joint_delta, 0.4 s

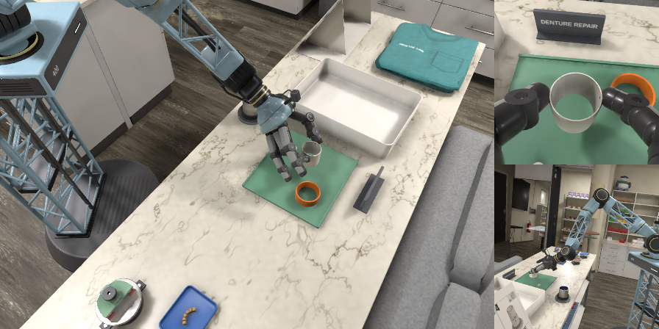R joints 37 56 34 110 38 -49 48, 850 -228 102, 69 -43 -58, -53 -85 0, 47, tips 0 -37 176, 30 95 176, 0 33 178, -30 96 176. Torso joints 606. Camera 694 -802 808, -1 59 -80, 100 -1 -2

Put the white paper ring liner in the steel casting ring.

R513440529597455500519485t500505499i500499500m500491498r500498501
